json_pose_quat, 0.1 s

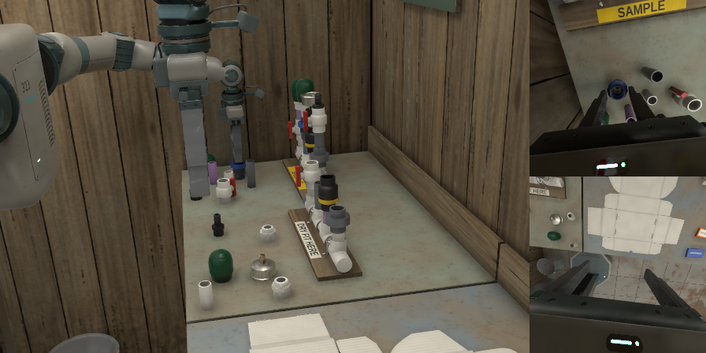R 417 -313 397, 0 0 -100, 0 -100 0, 128. L 513 680 77, 0 0 -100, 3 -100 0, 51. Base. Camera 440 -1114 682, 8 93 -36, 99 -11 -6
{"right": {"position": [0.417, -0.313, 0.397], "rotation": [0.000, 1.000, 0.000, -0.001], "gripper": 0.128}, "left": {"position": [0.513, 0.680, 0.077], "rotation": [0.001, 1.000, 0.016, -0.001], "gripper": 0.051}, "base": [0.000, 0.000, 0.000]}

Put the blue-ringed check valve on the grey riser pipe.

{"right": {"position": [0.418, -0.313, 0.397]}, "left": {"position": [0.513, 0.680, 0.073], "rotation": [0.001, 1.000, 0.015, 0.000]}}
